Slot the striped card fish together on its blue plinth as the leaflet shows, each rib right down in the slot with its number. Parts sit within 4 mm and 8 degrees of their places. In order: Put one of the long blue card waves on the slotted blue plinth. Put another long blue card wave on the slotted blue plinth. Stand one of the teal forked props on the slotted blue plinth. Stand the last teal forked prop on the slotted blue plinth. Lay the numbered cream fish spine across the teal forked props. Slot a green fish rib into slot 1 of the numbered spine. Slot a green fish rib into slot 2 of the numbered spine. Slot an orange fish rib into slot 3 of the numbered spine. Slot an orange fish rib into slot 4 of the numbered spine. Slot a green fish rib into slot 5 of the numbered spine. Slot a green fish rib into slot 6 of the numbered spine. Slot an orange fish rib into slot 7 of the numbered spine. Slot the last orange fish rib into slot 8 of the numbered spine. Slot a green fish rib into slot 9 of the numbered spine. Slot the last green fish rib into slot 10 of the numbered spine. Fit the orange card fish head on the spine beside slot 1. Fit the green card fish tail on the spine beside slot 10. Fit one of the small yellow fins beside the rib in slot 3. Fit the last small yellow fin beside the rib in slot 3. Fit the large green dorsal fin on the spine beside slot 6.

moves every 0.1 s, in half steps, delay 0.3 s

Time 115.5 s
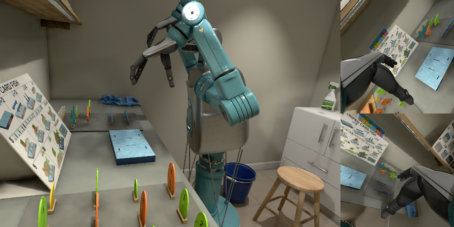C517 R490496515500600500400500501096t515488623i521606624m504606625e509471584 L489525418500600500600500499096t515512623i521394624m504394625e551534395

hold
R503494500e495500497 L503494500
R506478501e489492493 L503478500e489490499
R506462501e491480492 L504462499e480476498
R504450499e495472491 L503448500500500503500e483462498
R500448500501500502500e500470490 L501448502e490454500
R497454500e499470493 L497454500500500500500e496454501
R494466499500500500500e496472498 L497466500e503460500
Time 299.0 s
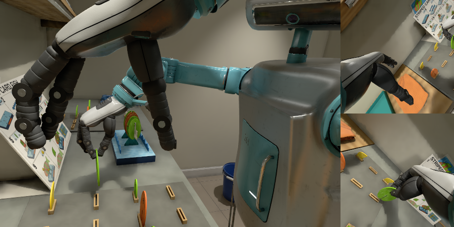C517 R461559368498600506406500466000t515540624i524553626m506555625e498513446 L486522296500600500600500503096t515512623i521394624m504394625e559490243

R500428548527484479500
R500430548525482477500
R500436551524480476500
R500442551520478474500t500504499
R501454556514478473500e511468501 Le502500499
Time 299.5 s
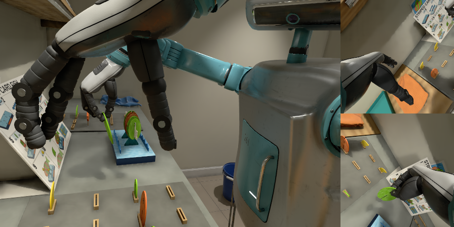C517 R462539382512594533413526457000t515540624i524553626m506555625e500501444 L486522296500600500600500503096t515512623i521394624m504394625e559490243

R499466557512476473500e515466509
R500474558507476474500e514470514
R502480557504474473500e510478513
R502482557500472474500e515476519
R500480558496472475500e511486520
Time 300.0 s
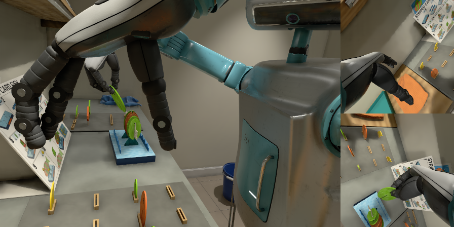C517 R463527396524584549433551446000t514539624i524553626m506555625e503492445 L486522296500600500600500503096t515512623i521394624m504394625e559490243

R500478558491472476500e511486520
R502480557490472477500e511490520
R502480557485472481500e511490524
R504482556482472484500e508496527
R504482556480472485500e508502527
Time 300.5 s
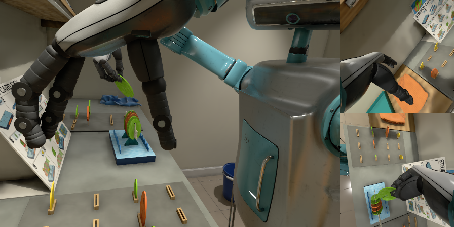C517 R464521412529579553461561431000t514539624i524553626m506555625e506488451 L486522296500600500600500503096t515512623i521394624m504394625e559490243

R504484556477472487500e506502526
R502492554475474491500e508504532
R504500553475474494500e510512538
R503512552473474496500e512520541
R503520552473474498500
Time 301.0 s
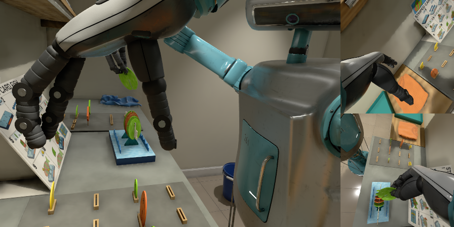C517 R464517426527585545489550414000t514539624i524553626m506555625e509489459 L486522296500600500600500503096t515512623i521394624m504394625e559490243

R504526550473476501500
R504528550471476502500
R505530547471478505500
R505532547471478508500
R503534546470478511500
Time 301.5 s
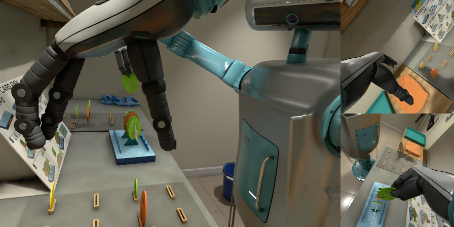C517 R465521439519594529510527404000t514539624i524553626m506555625e512496471 L486522296500600500600500503096t515512623i521394624m504394625e559490243

R503536546470480511500
R505536542473482511500
R503538536476484511500
R501540524483488508500
R501538514492494503500
